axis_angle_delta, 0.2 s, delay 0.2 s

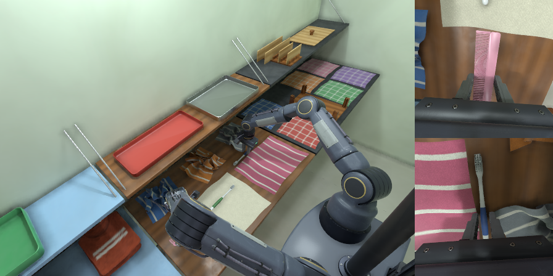R 625 -303 30, 7 0 -100, 100 1 7, 21. L 523 240 74, 0 0 -100, -100 0 0, 39. Base. Camera 80 439 1013, 55 -47 -69, -71 -69 -10

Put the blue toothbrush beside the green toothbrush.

right position: 0.1 0.1 -1.4; rotation: 0.01 1.00 0.01 2.4; gripper: 1.5
left position: 0.0 0.0 0.0; gripper: 3.6
base: 0.0 0.0 0.0
